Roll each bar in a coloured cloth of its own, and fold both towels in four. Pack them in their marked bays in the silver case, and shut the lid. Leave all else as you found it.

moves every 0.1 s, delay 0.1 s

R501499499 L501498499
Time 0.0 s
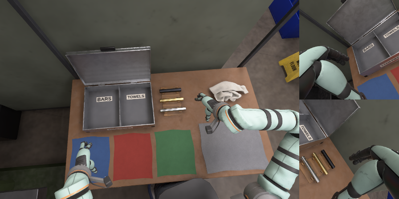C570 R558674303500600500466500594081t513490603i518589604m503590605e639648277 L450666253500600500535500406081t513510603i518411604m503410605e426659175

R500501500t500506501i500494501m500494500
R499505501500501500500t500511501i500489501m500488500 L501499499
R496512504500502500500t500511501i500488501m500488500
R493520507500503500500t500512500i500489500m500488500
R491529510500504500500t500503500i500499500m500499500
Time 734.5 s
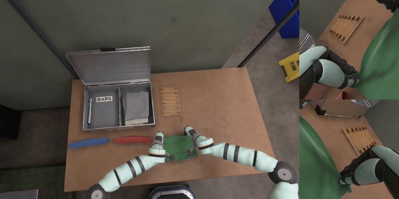C570 R556749288500600499460500592000t512532606i517541605m503540606e626672239 L517749280500600499488499401000t513468605i518458605m503462605e453687217

R500492497 L500492498
R500495498 L500495498
R501497499 L500497498
R501498499
hold
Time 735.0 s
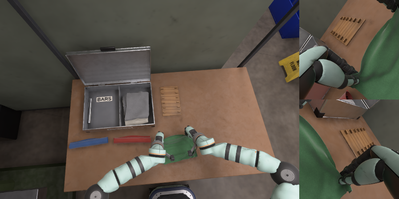C570 R556746288500600499460501592000t512532606i517541605m503540606e627670238 L517746280500600499488499401000t513468605i518458605m503462605e453685217

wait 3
L501499499
hold
hold
R501496497 L501496498
R502492495e500493499 L502493496
R503487492 L503487493500502500500
R505482488500499500500 L504481490500503500500
R506477485 L505477487501503500500
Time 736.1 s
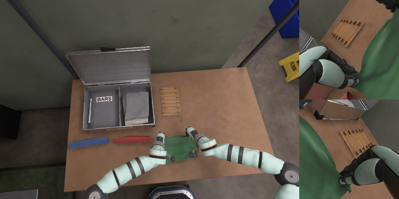C570 R557743286500600499460501592000t512532606i517541605m503540606e628667238 L518744279500600499487499401000t513468605i518458605m503462605e452684217

R507474485500499500500 L506474486501503500500
R507473484500499500500 L506473486500503500500
R507473484500499500500 L506473486499503500500
R507473484500499500500 L506473486500503500500
R507474484500499499500 L507473486500504500500
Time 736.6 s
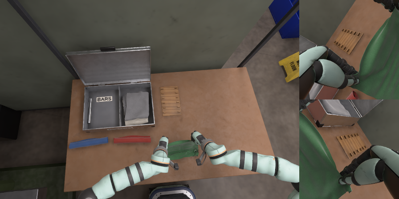C570 R561729277500600500458500591000t512532606i517541605m503540606e636658233 L521729271500600500480500402000t513468605i518458605m503462605e450676215

R507474483500499499500 L506474485500503500500
R508474482499499500500 L507475485500502500500
R508474482499499500500 L507475485499502500500
R509475483500499500500e510483487 L507474484499502500500e501481498
R509475483500499500500 L508474484e503479497
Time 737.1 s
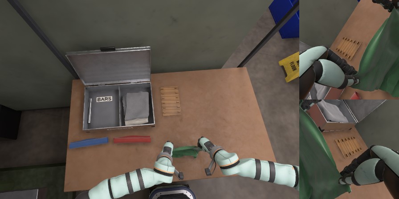C570 R565715268500600500457500590000t512532606i517541605m503540606e643649226 L525715263500600500476500403000t513467605i518458606m503462605e449667213

R508475482 L508475484500502500500e504483498
R508475482499499499500 L507475484
R508475483 L506475485500502500500
R508478484500499500500 L506477487
R506481486500499500500 L505481488
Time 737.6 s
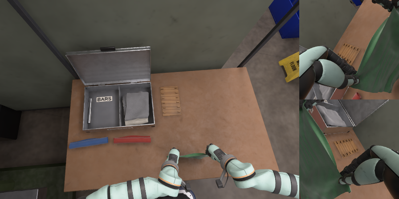C570 R570702259500600500455500589000t512532606i518541605m503540606e649641218 L529702255500600500472500404000t513467605i518458606m503462605e450657211

R504486491 L504487491499501500500
R503491494 L502491495
hold
hold
hold
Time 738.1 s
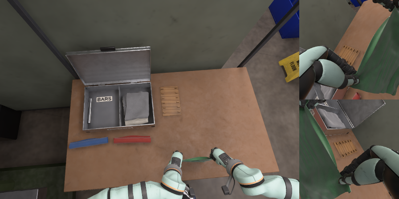C570 R572697256500600500455500589000t512532606i518541605m503540606e653639213 L531697252500600500472500404000t513467605i518458606m503462605e451653210

hold
L500498498
hold
hold
hold
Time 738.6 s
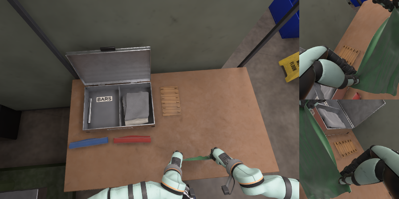C570 R572697256500600500455500589000t512532606i518541605m503540606e653639213 L531697252500600499472500404000t513467605i518458606m503462605e451652210

hold
hold
hold
hold
hold
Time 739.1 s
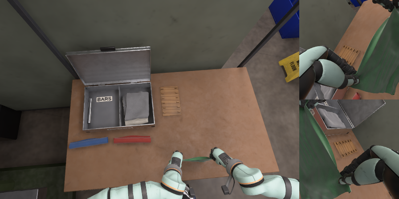C570 R571697256500600500455500589000t512532606i518541605m503540606e653639214 L531697252500600499472500404000t513467605i518458606m503462605e451652210

hold
hold
hold
R500500498 L500501498
R500503497 L500504497
